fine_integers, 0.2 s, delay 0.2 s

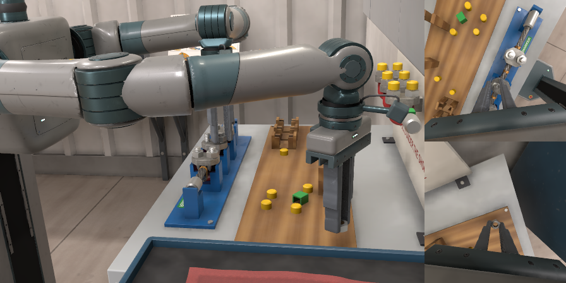R 808 -271 53, 0 0 -100, -43 -90 0, 23. L 538 23 93, 0 -1 -100, -81 -58 0, 23. Camera 818 -1006 447, -27 91 -33, 96 26 -6
80753,-27077,5263,30642,-6894,-55,2313,53847,2258,9299,27908,-14344,117,2300

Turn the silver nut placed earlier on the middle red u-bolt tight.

80760,-26974,5327,30640,-6889,-52,108,54063,2693,9322,31130,-4227,68,3800
